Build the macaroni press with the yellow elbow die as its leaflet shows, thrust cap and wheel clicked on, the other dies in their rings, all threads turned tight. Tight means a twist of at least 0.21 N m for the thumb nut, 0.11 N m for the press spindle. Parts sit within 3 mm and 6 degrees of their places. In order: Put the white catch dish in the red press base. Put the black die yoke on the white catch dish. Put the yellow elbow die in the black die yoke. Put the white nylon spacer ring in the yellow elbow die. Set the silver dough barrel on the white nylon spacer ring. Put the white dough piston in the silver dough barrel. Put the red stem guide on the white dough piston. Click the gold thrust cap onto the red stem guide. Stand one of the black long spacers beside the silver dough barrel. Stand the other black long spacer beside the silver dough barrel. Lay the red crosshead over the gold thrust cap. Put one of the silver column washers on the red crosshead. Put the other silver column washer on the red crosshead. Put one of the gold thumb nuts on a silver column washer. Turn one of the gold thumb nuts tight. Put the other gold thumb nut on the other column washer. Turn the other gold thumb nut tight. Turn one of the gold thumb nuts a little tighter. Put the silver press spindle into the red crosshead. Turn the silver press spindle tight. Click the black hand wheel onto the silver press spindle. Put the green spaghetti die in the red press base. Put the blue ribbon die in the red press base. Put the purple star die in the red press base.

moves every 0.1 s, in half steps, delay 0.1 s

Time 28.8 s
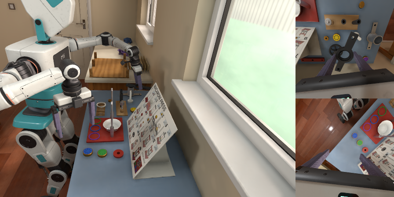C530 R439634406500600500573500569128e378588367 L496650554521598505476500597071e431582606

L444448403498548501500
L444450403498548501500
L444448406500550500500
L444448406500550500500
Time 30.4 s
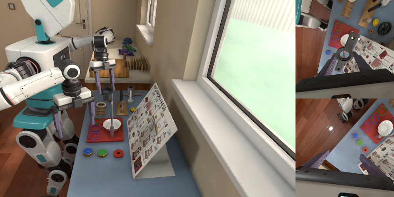C530 R439634406500600500573500569128e379589367 L455628484514598484577500563071e441569570

hold
L501500502
hold
hold
L515502503
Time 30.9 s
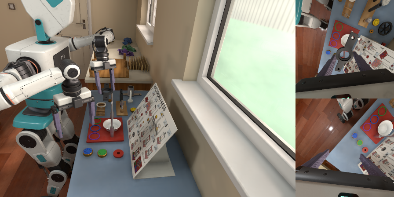C530 R439634406500600500573500569128e378589367 L455628484513598483577500563071e441569570

L531506505
L535510507
L531512505
L518514503500500497500
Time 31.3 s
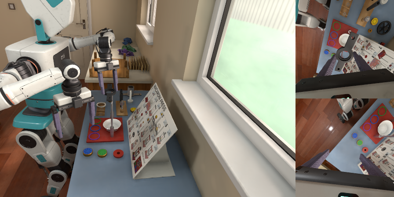C530 R439634406500600500573500569128e378589367 L461630485513598483577501563071e441571570

L506518500
L499518498
L499518498
L500518500
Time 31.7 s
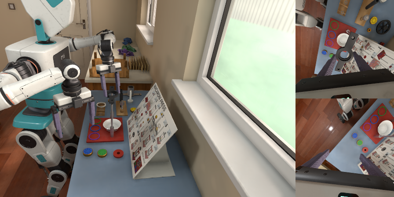C530 R439634406500600500573500569128e378589367 L462633485514598483577500563071e442573571

L498518501
L498510501
L500502500
hold
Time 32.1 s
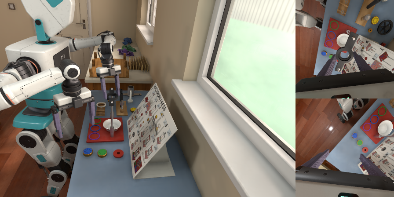C530 R439634406500600500573500569128e378589367 L462637485514598484577500563071e442574571

hold
L500516500
L500536500
L500560500
L500576500
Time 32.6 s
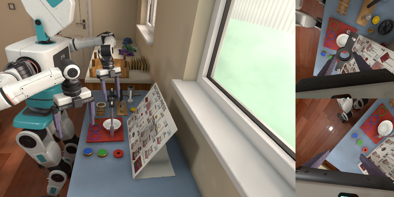C530 R439634406500600500573500569128e378589367 L462642485514598484578500563071e443578571

L500584500
L499586498
L499586498
L500580500
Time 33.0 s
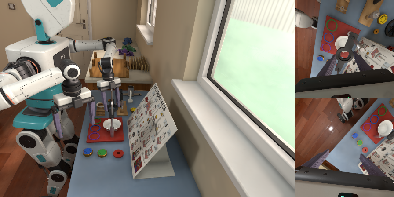C530 R439634406500600500573500569128e378589367 L462661485514598484578500563071e444588570

L501562502e502528496
L500542500e500516497
L498528501e502510496
L500520500
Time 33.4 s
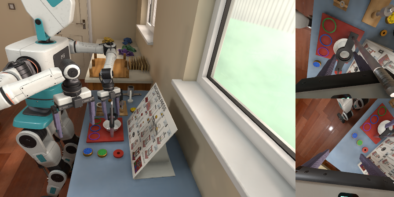C530 R439634406500600500573500569128e378589367 L462674485514598484578500563071e444593569

L500508500
hold
hold
L498502501500500500513
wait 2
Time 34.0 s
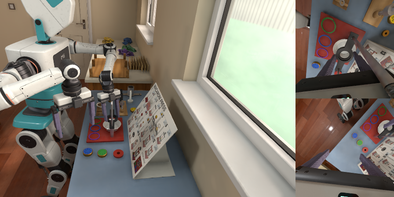C530 R439634406500600500573500569128e378589367 L462675485514598483578500563071e444593569

hold
hold
hold
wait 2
L502482499
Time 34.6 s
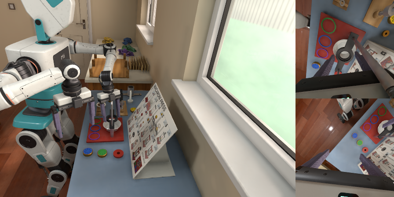C530 R439634406500600500573500569128e378589367 L462675485514598483578500563084e444593569

L503464500
L501442502
L501430504500498500500
L507446515501490502500
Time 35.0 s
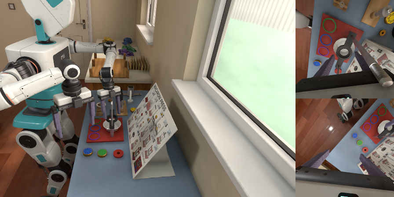C530 R439634406500600500573500569128e378589367 L462666485514598483577500563084e444587571

L517470533503480503497
L532482559504460505500
L543488585505440506500
L547496593505426509500
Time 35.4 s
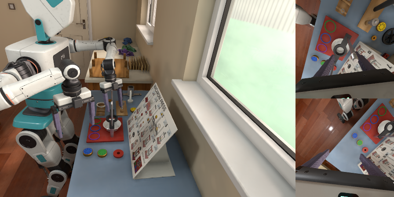C530 R439634406500600500573500569128e378589367 L467659495515598489561500580082e443584578

L547504593503418510491
L545514590503414510500
L541524589502414512500
L541532589501414510500
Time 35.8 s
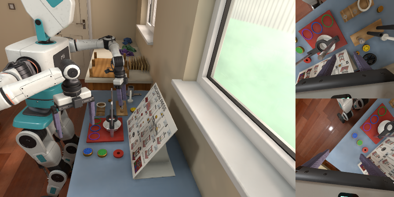C530 R439634406500600500573500569128e378589367 L477661516511599499502501600073e441585586

L542540587499418508500
L539558577496428508500
L535578570496440508497e494538521
L532586562498450504500e496536511
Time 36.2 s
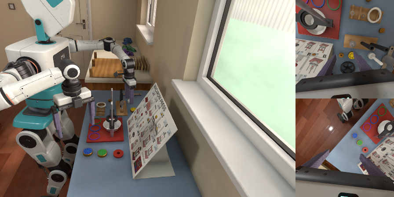C530 R439634406500600500573500569128e378588367 L486672534502600501446500584073e439592592

L528580552498460501500
L519562539498474501500
L513540525498486501500
L507518512499494498500
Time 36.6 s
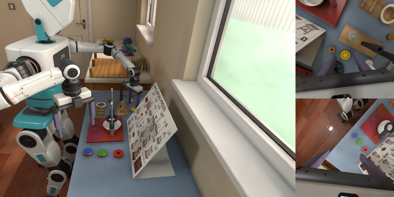C530 R439634406500600500573500569128e378588367 L491687544499600500426499567070e439599593

hold
hold
hold
L503514500
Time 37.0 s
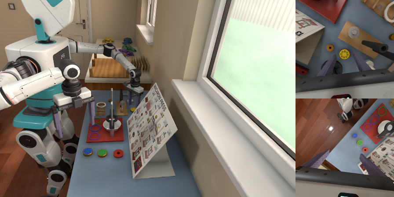C530 R439634406500600500573500568128e378588367 L492689545500600500425500566070e438599594

L504528502
L503532500
L502526499500500500460
L499516498500500500460
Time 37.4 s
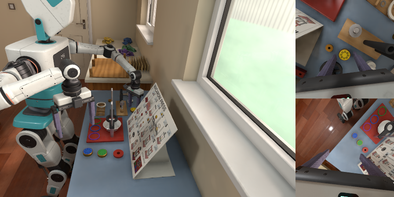C530 R439634406500600500573500569128e378588367 L493694545500600500425500566070e439603592

L500504500500500500460
hold
L500498500500500500460
L500500500500500500490
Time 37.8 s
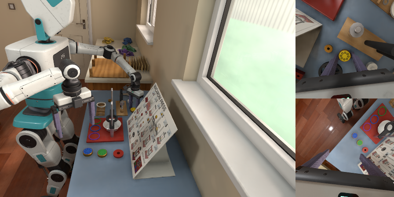C530 R439634406500600500573500569128e378588367 L492695545500600500425500566050e439603592

L500500500500500500490
L500500500500500500490
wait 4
L500482497
L499462490
L497442469500498500500
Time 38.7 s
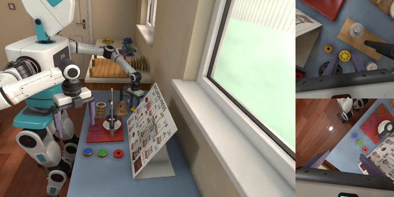C530 R439634406500600500573500569128e378588367 L492693545500600500424500566050e439601592

L493430448500494500500
L492422431500492500500
L487422422500490500500
L481424419500488500500
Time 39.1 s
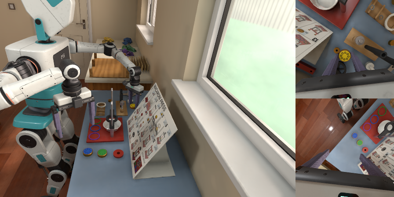C530 R439634406500600500573500568128e378588367 L491678533500600500421500562050e441594586

L476426418500486500500
L466440413500484500500
L458454410500482500500
L448466408500480500500
